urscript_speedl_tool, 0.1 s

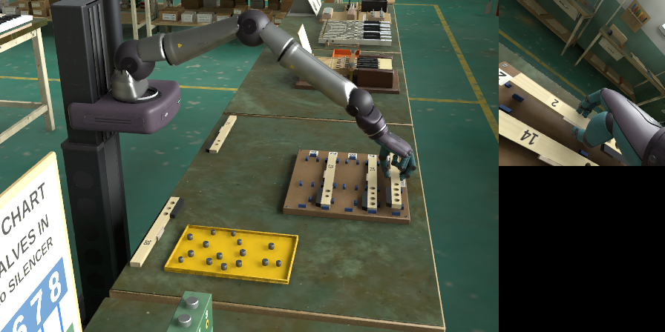R 402 749 1547, 0 100 0, 98 0 -18, 24, tips 16 27 124, 24 65 125, 6 65 125, -10 43 56, -22 42 51. Base. Camera 1621, 0 42 91, 100 0 0

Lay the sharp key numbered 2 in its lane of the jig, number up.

speedl(in_tool([-0.001, 0.004, 0.035, 0.00, 0.00, 0.00]), a=5)
rq_move(231)
set_thumb([0.000, 0.000, 0.000])
set_index([0.000, 0.000, 0.000])
set_middle([0.000, 0.000, 0.000])
set_ring([0.000, 0.000, 0.000])
set_little([0.000, 0.000, 0.000])
set_base([0.000, 0.000, 0.00])
